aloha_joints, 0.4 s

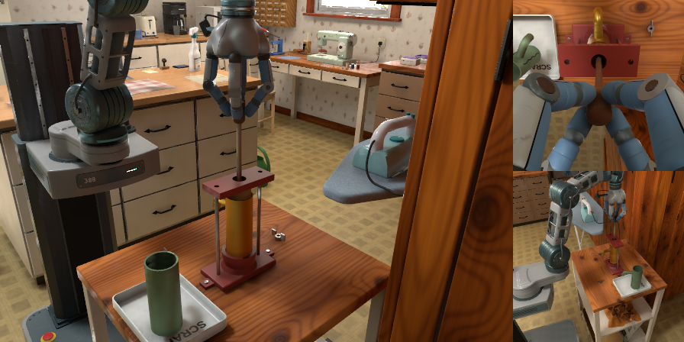R joints -7 -16 14 71 0 95 -27, 576 162 365, 0 0 -100, 66 75 0, 17, tips 0 -17 157, 18 0 157, 0 19 157, -18 0 156. Torso joints 586. Camera 1190 -279 564, -72 57 -40, 62 79 2
[-0.116, -0.272, 0.237, 1.243, 0.007, 1.659, -0.465, 0.11, 0.000, -0.017, 0.157, 0.018, 0.000, 0.157, 0.000, 0.019, 0.157, -0.018, 0.000, 0.156, 0.586]

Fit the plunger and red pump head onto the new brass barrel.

[-0.109, -0.273, 0.247, 1.281, 0.000, 1.612, -0.464, 0.01, 0.000, 0.004, 0.145, -0.014, 0.000, 0.137, 0.002, -0.012, 0.137, 0.010, 0.000, 0.137, 0.586]
